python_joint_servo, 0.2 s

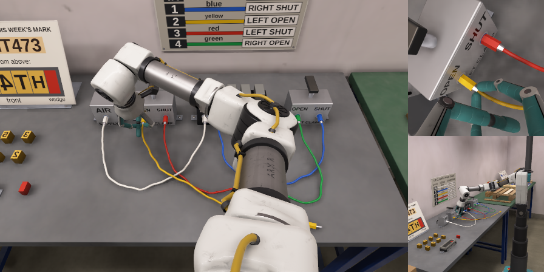R joints 63 24 -70 77 -136 79 58, 677 -61 903, 39 -5 -92, -91 13 -40, 36, tips 0 53 154, 8 4 200, -9 6 200. Torso joints 467. Base. Camera 40 -193 1594, 62 -7 -78, -13 -99 -2
arm.servo_j([1.094, 0.420, -1.224, 1.352, -2.373, 1.378, 1.015])
arm.gripper.move(0.036)
arm.move_thumb(0.000, 0.053, 0.154)
arm.move_index(0.008, 0.004, 0.200)
arm.move_middle(-0.009, 0.006, 0.200)
torso.move(0.467)
base.move(0.000, 0.000, 0.000)

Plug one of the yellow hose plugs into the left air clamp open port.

arm.servo_j([1.093, 0.420, -1.224, 1.354, -2.370, 1.380, 1.014])
arm.gripper.move(0.053)
arm.move_thumb(0.000, 0.053, 0.155)
arm.move_index(0.020, 0.011, 0.200)
arm.move_middle(-0.021, 0.014, 0.200)
